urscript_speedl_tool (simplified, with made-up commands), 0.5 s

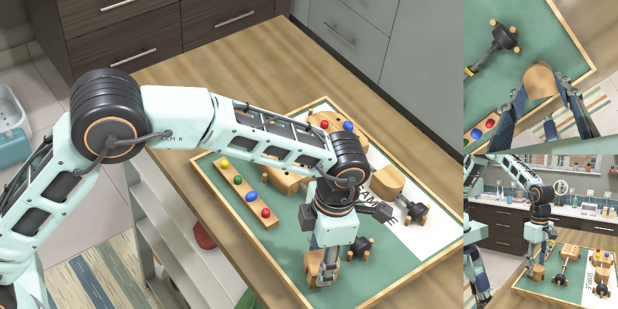R 170 945 586, 0 100 0, 15 0 -99, 52. Base. Camera 1012, 1 74 67, 100 -1 0

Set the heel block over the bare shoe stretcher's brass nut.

speedl(in_tool([0.002, -0.001, -0.029, 0.00, -0.01, 0.03]), a=5)
rq_move(178)
set_base([0.000, 0.000, 0.000])
